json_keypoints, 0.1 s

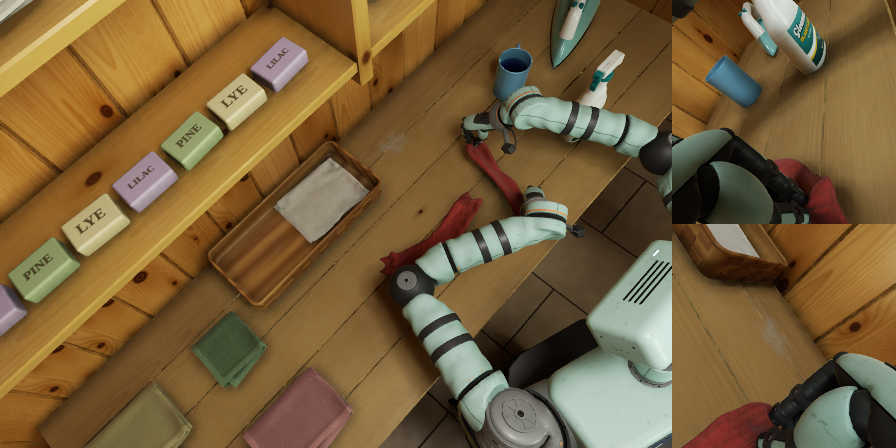R 682 -95 921, 0 0 -100, 83 56 0, 0, tips 13 30 105, 18 41 105, 3 37 105. L 455 -100 922, 1 -1 -100, -85 53 -1, 0, tips 13 -31 105, 18 -42 105, 4 -38 105. Base. Camera 158 410 2059, 40 -9 -91, -46 -88 -12
{"right": {"points": [681.7, -94.6, 1041.0, 673.4, -100.7, 921.0, 690.0, -89.5, 921.0], "thumb": [13.4, 30.3, 104.6], "index": [18.0, 41.3, 105.3], "middle": [3.2, 37.0, 105.0]}, "left": {"points": [454.2, -98.3, 1041.8, 446.6, -94.3, 921.7, 463.5, -104.9, 922.0], "thumb": [12.8, -31.5, 105.3], "index": [18.3, -41.9, 105.4], "middle": [3.8, -38.3, 105.0]}, "base": [0.0, 0.0, 0.000]}

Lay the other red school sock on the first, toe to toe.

{"right": {"points": [671.5, -90.3, 1046.1, 662.2, -95.2, 926.1, 680.5, -86.3, 926.1], "thumb": [17.9, 64.5, 85.9], "index": [15.2, 19.0, 92.8], "middle": [5.2, 25.9, 97.8]}, "left": {"points": [452.7, -45.5, 1047.2, 445.1, -39.5, 927.2, 460.5, -52.3, 927.2], "thumb": [17.5, -68.2, 84.4], "index": [14.4, -17.5, 90.5], "middle": [5.1, -27.5, 97.5]}, "base": [-0.1, 0.0, -0.001]}
